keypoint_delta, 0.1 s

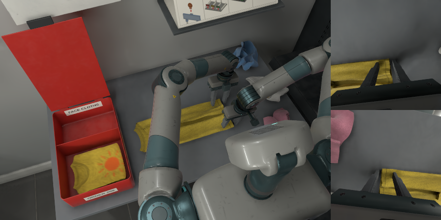R 234 1109 644, -13 98 14, -95 -8 -30, 50. L 196 1110 768, -5 99 -9, 95 8 29, 49. Base. Camera 1126, -5 83 55, 100 6 0

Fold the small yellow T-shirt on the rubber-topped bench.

R500504501 L500503500 B500500500
